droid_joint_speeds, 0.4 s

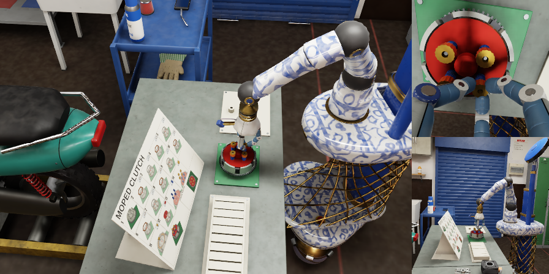R joints -48 34 -44 112 32 47 114, 471 95 100, -1 0 -100, -61 -80 1, 12, tips 0 -15 146, 12 8 145, -10 9 145. Torso joints 508. Base. Camera 735 972 1212, -9 -64 -76, -99 15 -1

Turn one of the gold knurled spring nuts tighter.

[0.04, -0.02, 0.05, 0.00, -0.04, -0.01, -0.17, 1.00, -0.003, -0.035, 0.020, 0.047, 0.015, 0.033, -0.029, 0.044, 0.033, 0.000, 0.000, 0.000, 0.000]
